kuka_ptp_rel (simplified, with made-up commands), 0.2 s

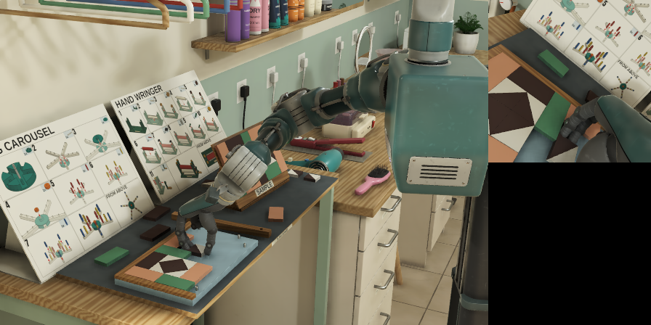R joints 58 41 -86 117 23 -91 98, 490 -91 921, 2 0 -100, 94 -34 2, 31, tips 15 18 124, 24 65 125, 6 65 126, -10 43 56, -22 42 51. Torso joints 788. Base. Camera 245 1249 1609, 10 -93 -34, -99 -11 1

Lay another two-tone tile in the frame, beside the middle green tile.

PTP_REL {A1 -0.09, A2 -0.11, A3 0.00, A4 0.13, A5 -0.09, A6 -0.22, A7 0.10}
GRIP(17.4)
SET_thumb({thumb_x -1.1, thumb_y -11.5, thumb_z 1.2})
SET_index({index_x 1.3, index_y 5.7, index_z 0.8})
SET_middle({middle_x 0.4, middle_y 6.7, middle_z 2.0})
